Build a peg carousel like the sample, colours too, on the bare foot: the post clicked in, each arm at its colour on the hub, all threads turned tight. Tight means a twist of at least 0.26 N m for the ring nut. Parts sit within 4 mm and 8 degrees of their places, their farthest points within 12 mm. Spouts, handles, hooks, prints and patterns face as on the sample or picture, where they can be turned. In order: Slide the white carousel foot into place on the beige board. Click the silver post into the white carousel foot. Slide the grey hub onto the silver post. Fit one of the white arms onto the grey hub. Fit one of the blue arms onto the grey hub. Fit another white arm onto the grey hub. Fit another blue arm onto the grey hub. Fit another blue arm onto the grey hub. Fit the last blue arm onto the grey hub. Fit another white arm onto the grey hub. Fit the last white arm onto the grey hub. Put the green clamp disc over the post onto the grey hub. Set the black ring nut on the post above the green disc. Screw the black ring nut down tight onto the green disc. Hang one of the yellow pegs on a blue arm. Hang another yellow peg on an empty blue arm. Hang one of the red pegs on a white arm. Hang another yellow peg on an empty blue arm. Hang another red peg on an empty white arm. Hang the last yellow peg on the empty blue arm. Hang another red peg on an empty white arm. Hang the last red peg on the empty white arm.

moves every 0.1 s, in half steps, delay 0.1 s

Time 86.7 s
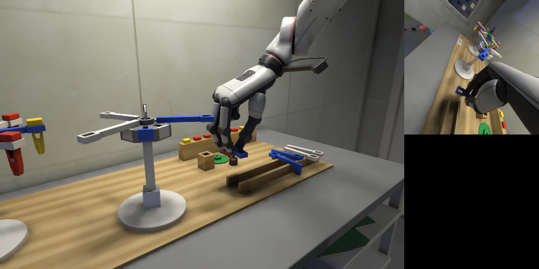C517 R514541398490599508406493467006t522554675i533580678m509582677r485560580l469559573e580431324

R482404478500502500500
R477408472
R475414472
R478438477
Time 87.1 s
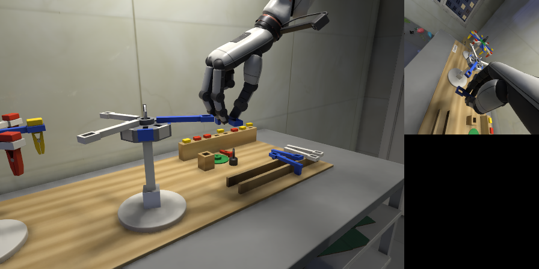C517 R510524393491599508405494468006t522554675i533580678m509582677r485560580l469559573e582426314

R484458483
R483462480498502501500
R474450469
R456440451500504500500
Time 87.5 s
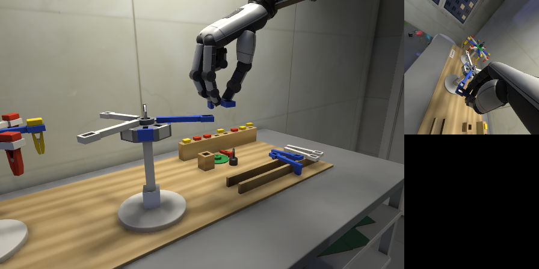C517 R505514388490599508405493469006t522554675i533580678m509582677r485560580l469559573e582424308

R439440433500506500500
R428456420500508500500
R422476414499508502500
R418498411501510502500
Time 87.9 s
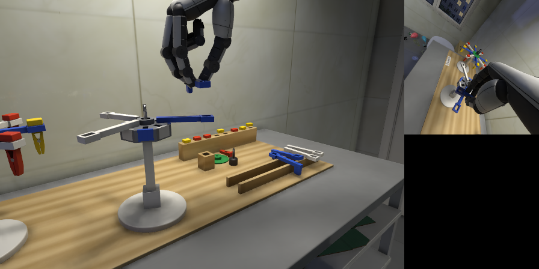C517 R490505372492599508403494475006t522554675i533580678m509582677r485560580l469559573e584422298

R420510411501510502500
R431514423501510502500t500517494i498489496m500493497r500501499
R445514440501508504500
R466518460499504504500
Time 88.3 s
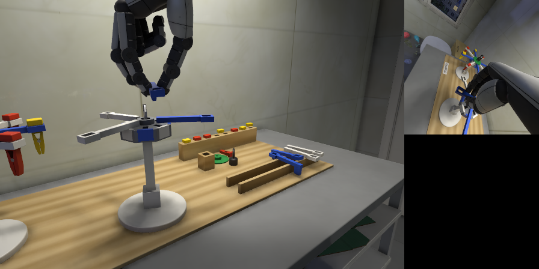C517 R474508356492599510402494482006t521554675i533580678m509582678r486561580l469559573e584421293

R485522481499502504500
R498526493
R502524499
R504514501
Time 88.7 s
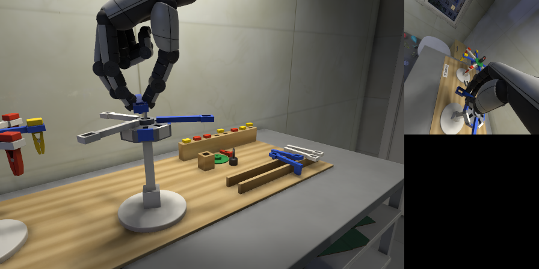C517 R472513353491599509402493483006t521554675i533579678m509582678r486561580l469559572e583421293

hold
hold
hold
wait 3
R504506499500506500500
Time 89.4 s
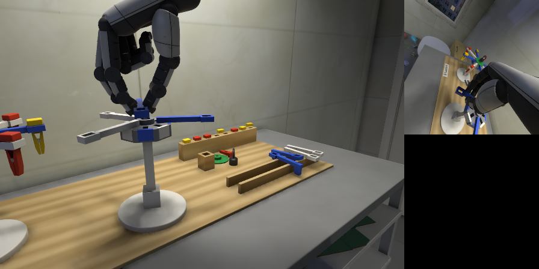C517 R472513353491599509402492483006t521554675i533579678m509582678r486561580l469559572e583421293

R507514498498512501500
R507516496497512503500
R507516496499510504500
R505518497
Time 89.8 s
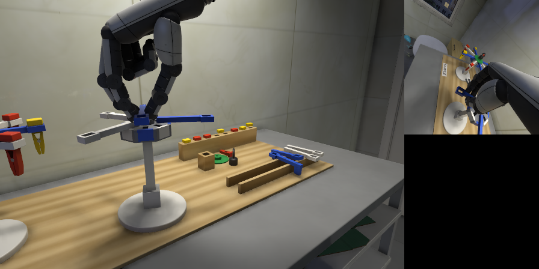C517 R473517353490599508401491491006t521554675i533579678m509582678r486561580l469559572e585421292

R502518499
hold
hold
R502498499
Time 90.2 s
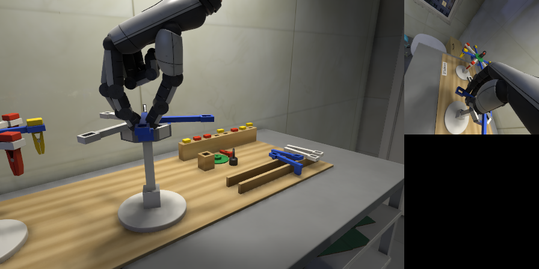C517 R472520352490599509401490491006t521554675i533579678m509582678r486561580l469559572e584421292

hold
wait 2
R502506501
R502516501
R502520501
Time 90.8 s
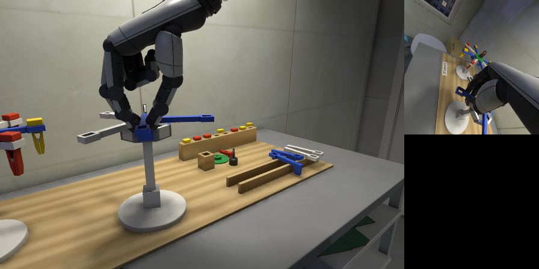C517 R472522352490599508401491491006t521554675i533579678m509582678r486561580l469559572e583421293

R502516499
R502510499
hold
hold
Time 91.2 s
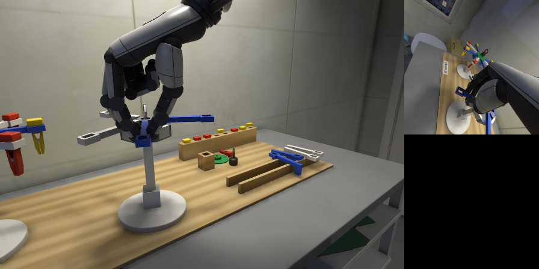C517 R472524352490599509401490491006t521554675i533579678m509582677r486561580l469559572e583421294

Rt501512496i499492497m499495498
Rt500504499i500497499m500498499
Rt500499500i500501500m500501500
Rt500499500m500501500
Rt500499500i499502500m500502500
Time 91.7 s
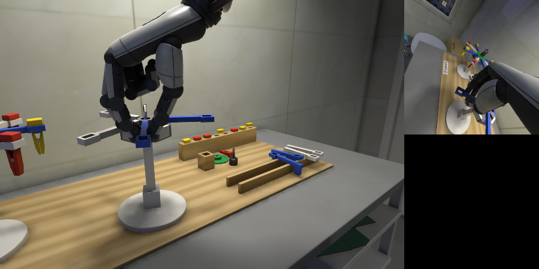C517 R472524352490599509401490491010t521551676i533581678m509584678r486561580l469559572e583421294

Rt500498500i500502500m500502500
Rt500494500i500507500m500506500r500499502l500499502
Rt500493500i500507500r500496505l500500504
Rt500494501i500506500r500497509l500499505
Rr500499506l501497508
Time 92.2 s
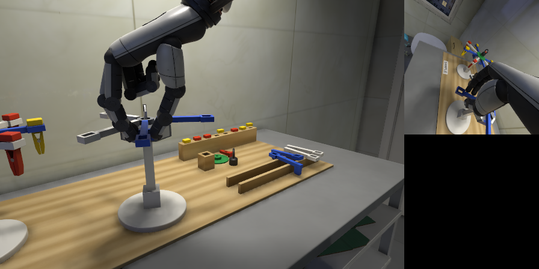C517 R472524352490599509401491491022t521545676i533588678m509590678r486558583l469559575e583421294

R504494501r500500503
R504476501r500500503l501499503
R506458500l501500502
R519460506r500500503l501500502
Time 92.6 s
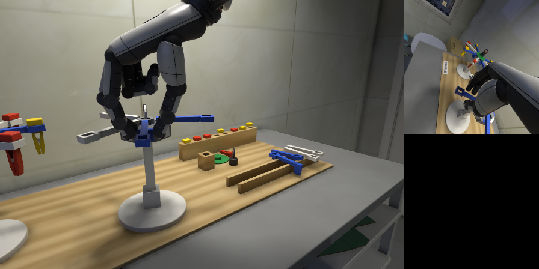C517 R472521352490599508401490491026t521543677i533590678m509590678r486557590l469556582e584421292

R540474514498498499500t500501500i500499500m500499500r500500504l501499502
R568500523499496498500t501504499r500500502
R593516532499496498500t500501500r500500502
R607526539499496498500
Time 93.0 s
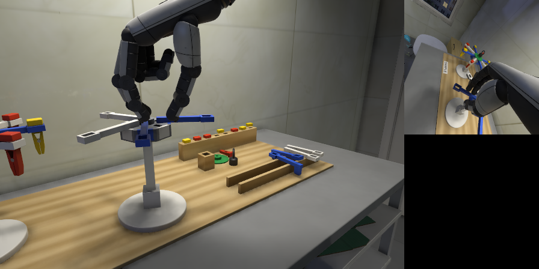C517 R483518356490599508401491490023t521545676i533589678m509589678r486557593l470555584e589420289

R614528545499494496500
R614530551498492493500
R611532561498490493500
R603534569497490491500
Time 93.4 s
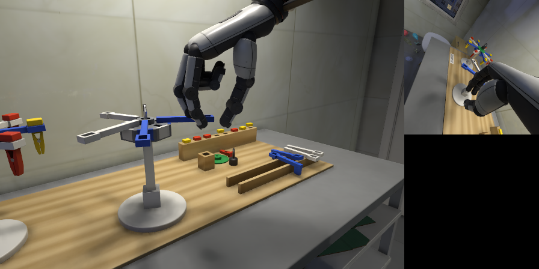C517 R507524367491599507401492485023t521544677i533589678m509589678r486557594l470555584e590420291

R597534579497488489500
R590534588499484489500
R583532592499484489500
R580534595499484489500
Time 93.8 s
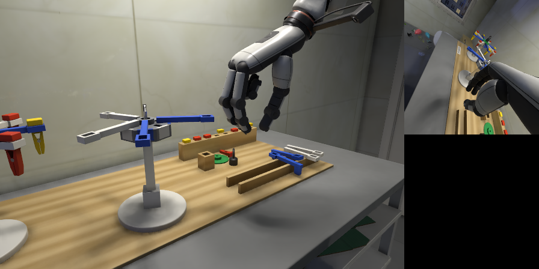C517 R528531384495600505403497475023t521544677i533589678m509589678r486557594l470555584e587423308

R577534597499484489500
R578534595500484487500
R579532597502482488500
R576532594501482490500
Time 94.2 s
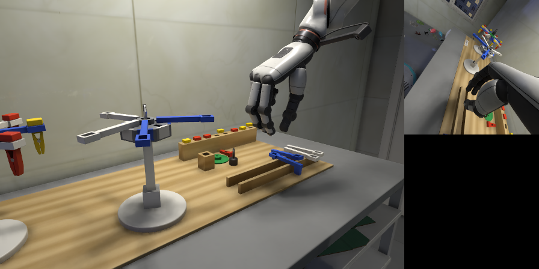C517 R545538405502600504407503463023t521544677i533589678m509589678r486557594l470555584e587432329

R573532589501484490500
R562530573503488490500
R545530553502492492500
R524538530502494494500
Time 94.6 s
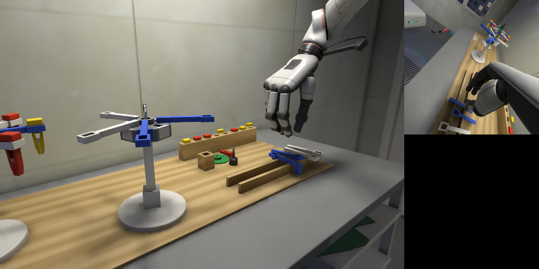C517 R560545422507600504412508454023t521544677i533589678m509589678r486557594l470555584e589444345

R511550514
R503544503
R501530498
R501512498
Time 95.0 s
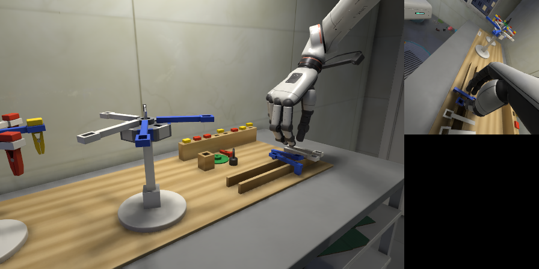C517 R562554426509600504413510452023t521544677i533589678m509589678r486557594l470555584e589447349

hold
hold
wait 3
R499500498
hold
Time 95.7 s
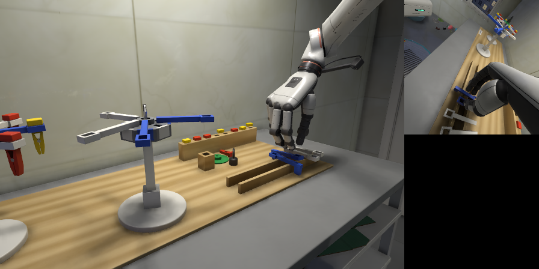C517 R562555426509599505413510452023t521544677i533589678m509589678r486557594l470555584e589447349

R499498498
hold
hold
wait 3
R502516499
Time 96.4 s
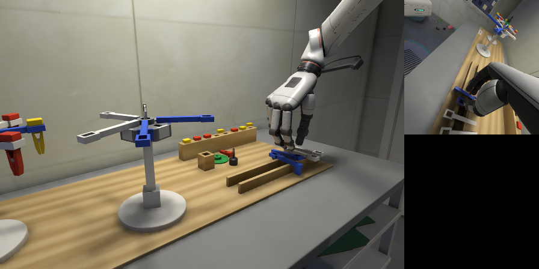C517 R562555425509599505413510452023t521544677i533589678m509589678r486557594l470555584e589447349

R504532499500498500500
R504534499
R502522499
R499514498
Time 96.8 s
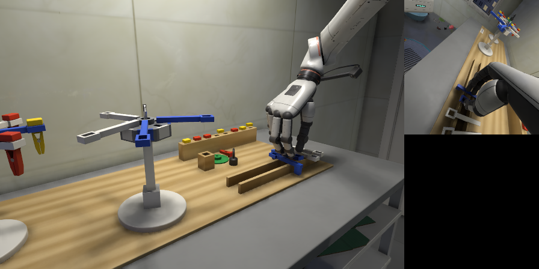C517 R562562426509599505413510451023t521544677i533589678m509589678r486557594l470555584e589450351

R497510495
R492506491
R487506488i501502501
R483504487m500501501
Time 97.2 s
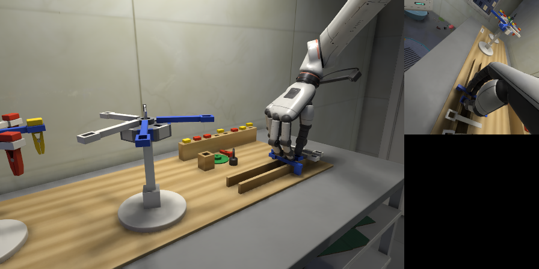C517 R561563424509600505413510451021t521544677i533585677m509587677r486557594l470555584e588449350

R484502485i501505502
R487492488i501506502
R493480494i501507502m500502501
R499466498i501503501
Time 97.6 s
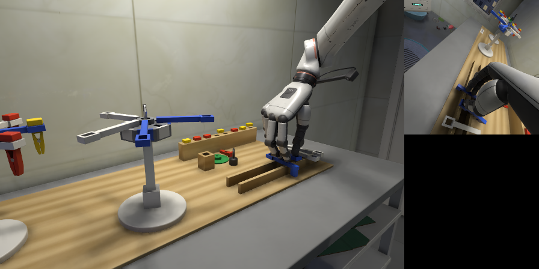C517 R558561423509599505413510451024t521544677i534590679m509589678r486557594l470555584e587448349

R501460498i500499500
R501472498
Ri499498499m500499500
hold
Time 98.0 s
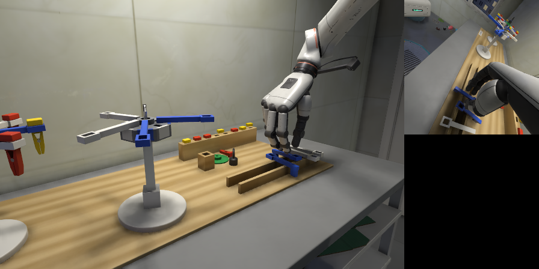C517 R558556422509599505413510451024t521544677i534589679m509589678r486557594l470555584e587446347

hold
R496498499499500504500
R490498499495500509500
R485502500492502514500
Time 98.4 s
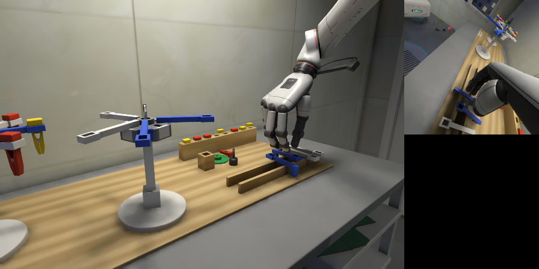C517 R557556422506600503413507451023t521544677i533589678m509588678r486557594l470555584e588447348

R482504499490502518500
R484502499493500517500
R488500498494500513500
R494500498
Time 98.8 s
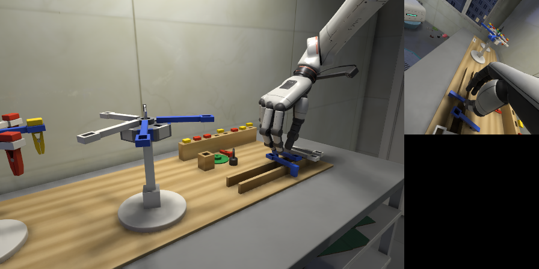C517 R552556422494600497413494451023t521544677i533589678m509588678r486557594l470555584e589451352

hold
hold
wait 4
R506518502489502495500
R509538505480502490500
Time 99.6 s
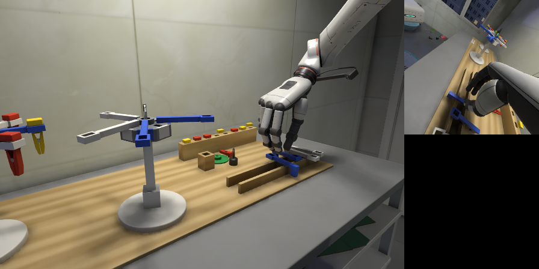C517 R552557422494600496413493452023t521544677i533589678m509588678r486557594l470555584e589453353

R505546504482502490500
R502534501490500493500
R501516498495500496500
R498506499
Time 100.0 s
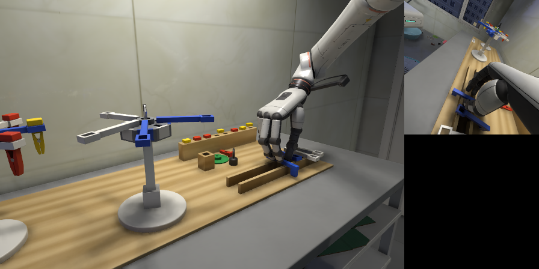C517 R554565423500599484412493453023t521544677i533589678m509588678r486557594l470555584e588462360

R497500503
R497500503504500501500
R501502498514500508500
R505504491523502513500
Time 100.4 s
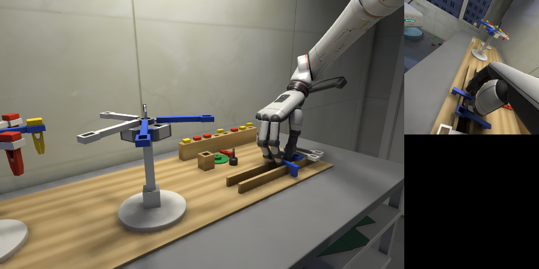C517 R553566423499599486412493453023t521544677i533589678m509588678r486557594l470555584e588460359

R504504493520502510500m500501500
Rm500501500
hold
R502498501t500503500i501498500m500498500
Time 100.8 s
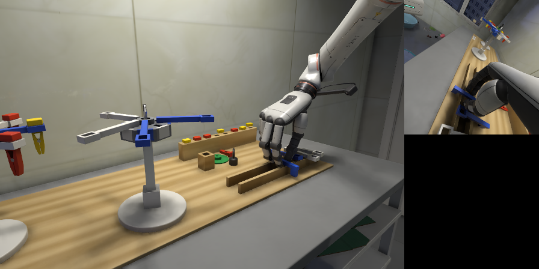C517 R553567423493600497412493453023t521544677i533589678m509588677r486557594l470555584e589455355

Rt500505500i500495500m500496500
Rt500505500i500495500
Rt500505500i500493500m499495500
Rt500505500i500493500m499494500
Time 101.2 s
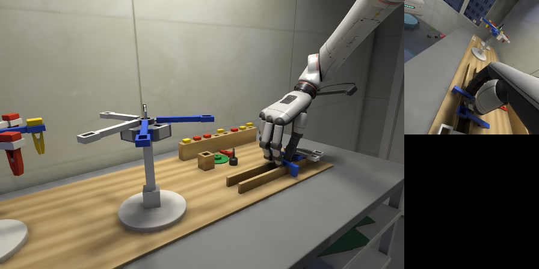C517 R553567423493600496412492453016t521549677i533586679m510586678r486557594l470555584e589455355

Rm499494500
Rt500503499i500495498m499496498r500500499
R504500501t501511497i499491497m499493497r500500497l500501497
Rt501516495i499488496m499490496r500500496l501500496
